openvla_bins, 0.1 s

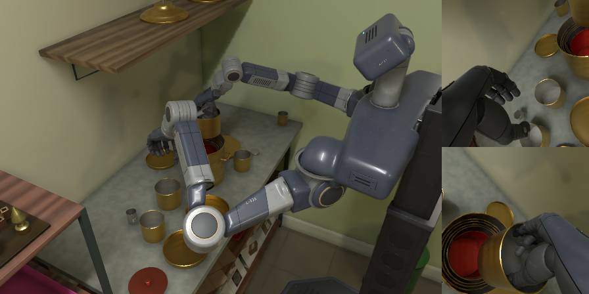R -53 -102 1378, 10 78 62, -94 -12 31, 49, tips 7 11 126, 20 92 128, 4 59 125, -12 91 128, -28 61 109. L -155 26 1137, 1 81 58, 61 46 -65, 43, tips 15 -18 124, 21 -75 125, 4 -76 125, -12 -76 122, -28 -78 110. Base. Camera 970, -1 -81 -58

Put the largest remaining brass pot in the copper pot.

125 135 124 129 126 126 253 128 128 128 128 128 128 128 128 128 128 128 128 128 128 128 128 128 128 128 128 128 115 128 128 128 128 128 128 128 128 128 128 128 128 128 128 128 128 128 128
